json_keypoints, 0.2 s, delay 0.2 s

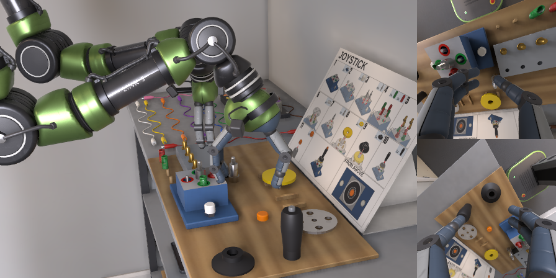R 519 -279 181, -7 4 -100, -86 50 7, 76, tips 0 -47 146, 12 46 147, -12 46 147. L 523 46 124, -2 -10 -99, 37 92 -10, 24, tips 0 21 145, 12 -20 147, -12 -20 146. Base. Camera 272 -1111 601, 20 91 -37, 97 -23 -6
{"right": {"points": [527.0, -283.6, 300.6, 560.8, -303.5, 177.3, 477.6, -255.1, 184.5], "thumb": [0.0, -47.3, 145.6], "index": [11.5, 46.2, 146.7], "middle": [-11.5, 46.3, 146.5]}, "left": {"points": [525.9, 57.7, 243.3, 531.4, 66.0, 121.7, 515.1, 25.0, 126.3], "thumb": [0.0, 21.5, 145.4], "index": [11.5, -20.3, 146.9], "middle": [-11.5, -19.7, 146.4]}, "base": [0.0, 0.0, 0.000]}

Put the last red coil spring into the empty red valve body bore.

{"right": {"points": [526.5, -283.3, 300.8, 560.4, -303.4, 177.6, 477.0, -254.6, 184.7], "thumb": [0.0, -47.6, 145.4], "index": [11.5, 46.6, 146.5], "middle": [-11.5, 46.4, 146.5]}, "left": {"points": [480.1, 155.9, 224.4, 490.7, 162.8, 102.9, 467.4, 124.3, 107.1], "thumb": [0.0, 21.2, 145.4], "index": [11.5, -20.6, 146.9], "middle": [-11.5, -20.4, 146.4]}, "base": [0.1, 0.0, 0.000]}
